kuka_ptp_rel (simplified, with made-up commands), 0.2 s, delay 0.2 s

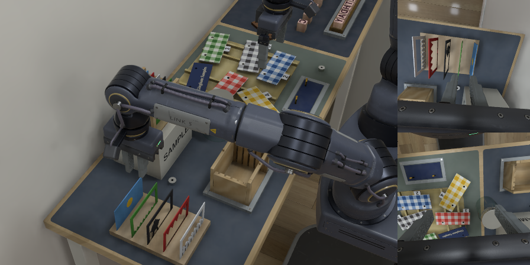R joints -49 24 -8 83 -12 87 43, 378 5 254, 0 0 -100, 0 100 0, 110. L joints 45 30 47 62 -41 92 -94, 499 452 202, 4 -1 -100, 100 4 4, 20. Torso joints 522. Base. Camera 54 1018 1027, 33 -62 -71, -89 -46 0

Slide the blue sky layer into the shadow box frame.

L: PTP_REL {A1 -0.19, A2 2.62, A3 -1.18, A4 0.18, A5 -1.01, A6 -2.76, A7 0.17}
